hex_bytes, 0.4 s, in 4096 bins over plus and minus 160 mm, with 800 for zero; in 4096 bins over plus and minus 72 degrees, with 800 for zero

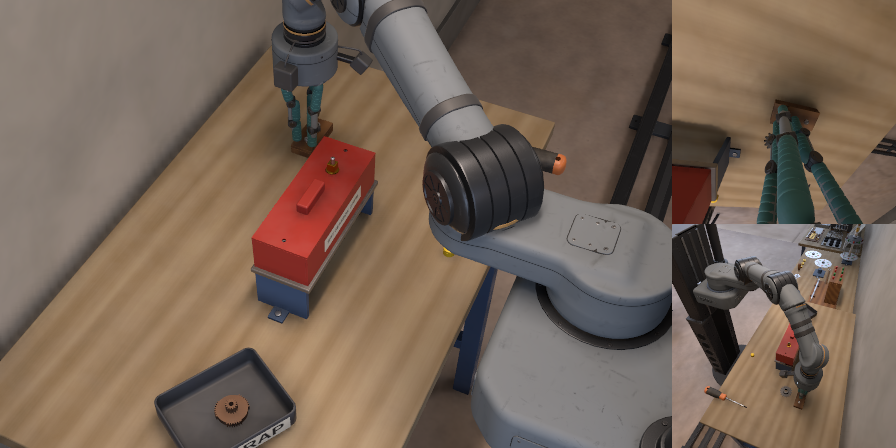R -45 1024 1129, -1 100 0, -54 0 84, 17. Base. Camera 1059, 0 74 67, 100 0 0

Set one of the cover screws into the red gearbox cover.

7FE80083A800800800F41800800800
